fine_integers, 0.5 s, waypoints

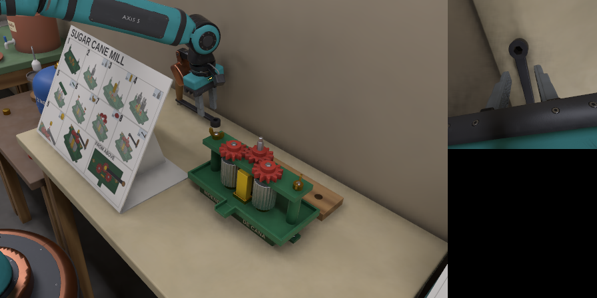R 743 -69 43, 13 2 -99, -98 -14 -14, 38. Base. Camera 172 -875 591, 51 64 -57, 80 -60 4
74288,-6933,4298,-22961,19824,-1334,3763,0,0,0

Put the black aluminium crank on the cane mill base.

74502,-6956,2120,-22802,20026,-1335,3763,-16,-19,-5
